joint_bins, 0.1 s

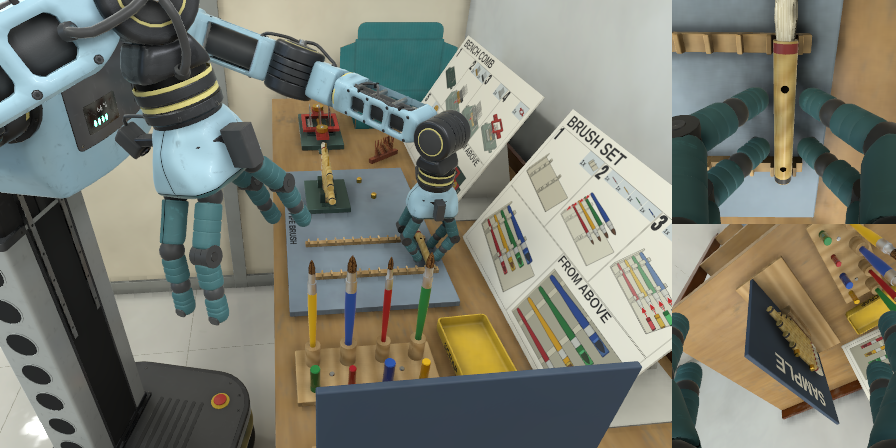R joints 113 79 -86 125 98 -99 -24, 409 -306 305, 26 0 -96, 33 94 9, 112, tips 19 -66 131, 19 66 131, -19 66 131, -19 -66 131. L joints 71 6 -74 42 67 -85 -132, 599 91 34, 0 0 -100, 97 25 0, 18, tips 19 17 132, 19 -17 132, -19 -17 131, -19 17 132. Torso joints 688. Base. Camera 532 -643 583, -11 81 -57, 99 14 2

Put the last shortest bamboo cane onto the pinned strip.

128 128 128 128 128 128 128 255 128 128 128 128 128 128 128 128 128 128 128 128 128 129 128 129 128 128 129 39 128 128 128 128 128 128 128 128 128 128 128 128 128 128 128 128
